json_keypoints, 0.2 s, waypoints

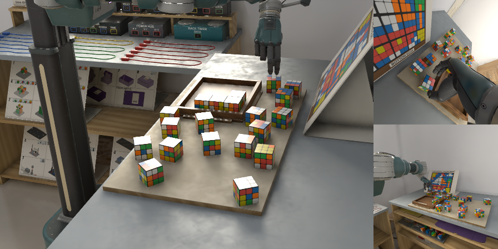R 624 72 90, 0 0 -100, 20 -98 0, 51, tips 15 14 124, 24 80 125, 6 80 126, -10 40 66, -21 39 60. Base. Camera 942 -1360 657, -35 82 -46, 93 36 -6
{"arm": {"points": [624.1, 71.9, 210.2, 617.2, 106.2, 90.1, 631.2, 37.0, 90.3], "thumb": [14.7, 14.4, 124.4], "index": [24.0, 80.0, 125.4], "middle": [6.2, 80.0, 125.6], "ring": [-9.6, 40.2, 65.5], "little": [-21.3, 39.3, 59.5]}, "base": [0.0, 0.0, 0.000]}

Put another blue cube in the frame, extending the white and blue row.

{"arm": {"points": [624.8, 73.3, 210.0, 617.9, 107.4, 89.8, 633.0, 38.1, 90.2], "thumb": [14.9, 15.0, 124.4], "index": [24.0, 80.2, 125.5], "middle": [6.2, 80.1, 125.6], "ring": [-9.6, 40.3, 64.9], "little": [-20.9, 39.3, 59.0]}, "base": [0.1, -0.5, 0.001]}
